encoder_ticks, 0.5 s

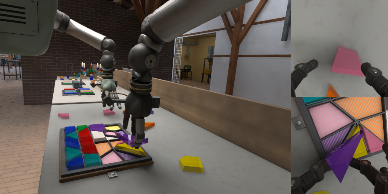R joints 83 43 -107 135 -68 -21 108, 334 -124 72, 4 16 -99, 34 93 16, 29, tips 0 -25 144, 23 77 146, 0 22 146, -23 78 145. L joints 91 65 -115 111 -66 -6 46, 434 353 51, -1 -5 -100, -4 100 -5, 72, tips 0 46 145, 23 -103 129, 0 -44 146, -23 -99 132. Torso joints 848. Base. Camera 69 -568 298, 54 82 -19, 84 -54 5
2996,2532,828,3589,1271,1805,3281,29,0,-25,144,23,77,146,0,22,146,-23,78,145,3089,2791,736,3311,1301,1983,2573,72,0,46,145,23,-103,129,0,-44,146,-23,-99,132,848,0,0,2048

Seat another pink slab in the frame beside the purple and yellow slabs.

2977,2547,827,3620,1269,1779,3413,15,0,-14,141,23,77,146,0,8,141,-23,79,145,3078,2805,743,3280,1314,1986,2610,72,0,45,145,23,-102,129,0,-44,146,-23,-103,129,848,0,0,2048
